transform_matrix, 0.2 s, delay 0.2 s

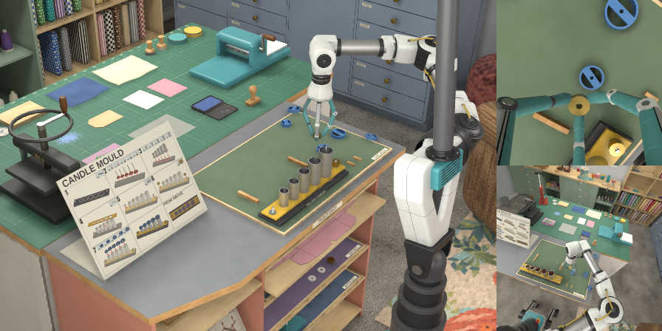R 557 -214 946, 0 0 -100, -100 -3 0, 24, tips 0 -18 199, 16 9 199, -16 9 199. Base. Camera -684 1620 2275, 54 -64 -55, -76 -65 1
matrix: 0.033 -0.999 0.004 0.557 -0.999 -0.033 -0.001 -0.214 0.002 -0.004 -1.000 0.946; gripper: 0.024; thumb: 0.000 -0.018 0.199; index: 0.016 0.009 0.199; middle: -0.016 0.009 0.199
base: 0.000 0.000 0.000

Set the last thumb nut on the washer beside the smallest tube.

matrix: 0.003 -1.000 -0.002 0.524 -1.000 -0.003 0.002 -0.108 -0.002 0.002 -1.000 0.968; gripper: 0.009; thumb: 0.000 -0.008 0.196; index: 0.002 0.002 0.194; middle: -0.001 0.001 0.194
